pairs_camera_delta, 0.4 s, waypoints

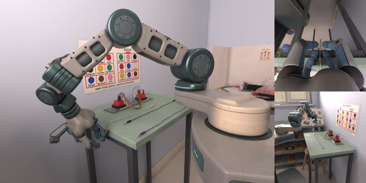R -162 196 593, 36 76 54, -12 -53 84, 24, tips 0 -21 158, 22 0 157, 0 22 158, -22 0 157. Base. Camera 1120, -4 -98 -22

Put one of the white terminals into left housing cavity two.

position x=+2 y=+0 z=+3 rotation rx=-0.1 ry=+0.0 rz=+0.1 grip=-15 thumb thumb_x=+0 thumb_y=+8 thumb_z=+0 index index_x=-5 index_y=+0 index_z=+0 middle middle_x=+0 middle_y=-8 middle_z=+0 ring ring_x=+6 ring_y=+0 ring_z=+0
